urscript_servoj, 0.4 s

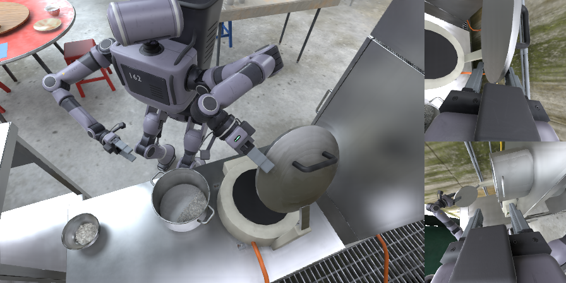R joints 71 36 -106 106 -134 -17 -71, 394 47 174, 14 99 -8, -1 -8 -100, 61. L joints -5 131 16 101 -109 101 -30, 383 575 495, 9 87 -48, 63 32 70, 50. Torso joints 270. Camera 695 554 974, -54 -22 -82, -42 91 3
servoj([1.2321, 0.6348, -1.8465, 1.8500, -2.3332, -0.2999, -1.2478]) # right
rq_move(90) # right
servoj([-0.0881, 2.2804, 0.2762, 1.7705, -1.9036, 1.7655, -0.5201]) # left
rq_move(118) # left
set_torso([0.270])

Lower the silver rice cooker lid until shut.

servoj([-0.0540, 2.2898, 0.1998, 2.0055, -1.8487, 1.8086, -0.0099]) # left
rq_move(110) # left
